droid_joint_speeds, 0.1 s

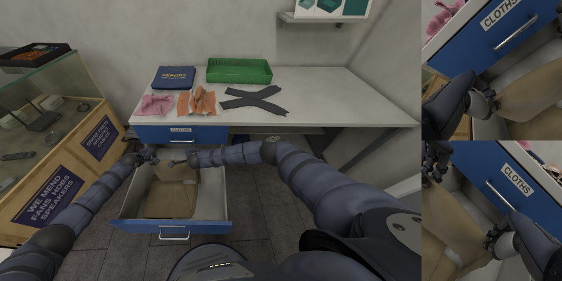R joints 60 14 -103 71 17 -53 94, 602 -24 218, 10 3 -99, 99 0 10, 2, tips 19 33 124, 22 51 126, 4 49 124, -12 47 121, -27 49 110. L joints 38 25 -52 64 32 -36 21, 654 167 219, 10 -6 -99, -96 26 -11, 3, tips 20 -32 124, 22 -51 126, 7 -49 126, -13 -47 122, -28 -49 109. Torso joints 632. Base. Head -14 49. Camera 126 -19 923, 64 -16 -75, -25 -97 0

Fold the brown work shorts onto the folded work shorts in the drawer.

[-0.15, -0.11, -0.01, -0.02, -0.06, -0.11, 0.04, 1.00, 0.000, 0.000, 0.000, 0.000, 0.000, 0.000, 0.000, 0.000, 0.000, 0.000, 0.000, 0.000, 0.000, 0.000, 0.000, -0.20, 0.16, 0.00, 0.17, -0.01, 0.02, 0.01, 1.00, 0.000, 0.000, 0.000, 0.000, 0.000, 0.000, 0.000, 0.000, 0.000, 0.000, 0.000, 0.000, 0.000, 0.000, 0.000, 0.000, 0.000, 0.000, 0.00, 0.00, 0.00]
